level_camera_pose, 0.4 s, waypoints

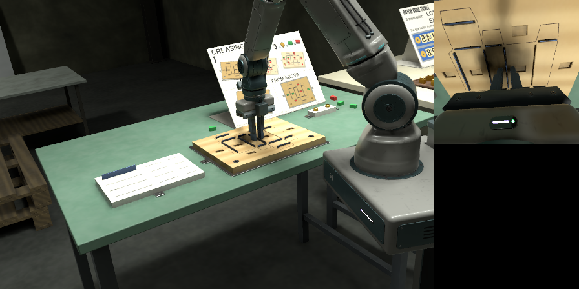R 77 483 1215, 0 100 1, 87 0 49, 16. Base. Camera 517, -4 38 92, 100 10 0
R519621554500600501587500549016 B500500500

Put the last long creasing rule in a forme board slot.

R519619554500600501586500550016
